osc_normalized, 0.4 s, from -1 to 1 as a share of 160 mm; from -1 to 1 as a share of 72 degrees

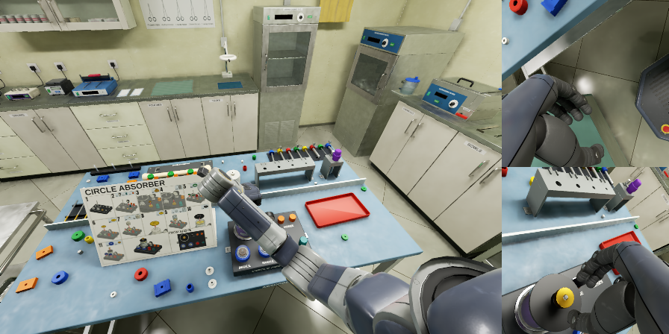R 530 -121 205, 0 0 -100, 53 -85 0, 37, tips 15 21 125, 24 73 126, 6 73 126, -9 40 66, -21 39 60. L 160 249 94, -47 0 -88, -88 0 47, 40, tips 15 -19 124, 21 -74 125, 4 -74 126, -12 -75 122, -27 -77 109. Base. Head -16 41. Camera 118 -27 759, 72 -20 -66, -27 -96 0

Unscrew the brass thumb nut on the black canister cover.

[-0.012, 0.011, 0.007, -0.001, -0.001, 0.000, 0.23, 0.000, 0.000, 0.000, 0.000, 0.000, 0.000, 0.000, 0.000, 0.000, 0.000, 0.000, 0.000, 0.000, 0.000, 0.000, -0.010, 0.009, 0.000, 0.000, 0.000, 0.000, 0.16, 0.000, 0.000, 0.000, 0.000, 0.000, 0.000, 0.000, 0.000, 0.000, 0.000, 0.000, 0.000, 0.000, 0.000, 0.000, 0.074, -0.092, 0.014, 0.000, 0.000]
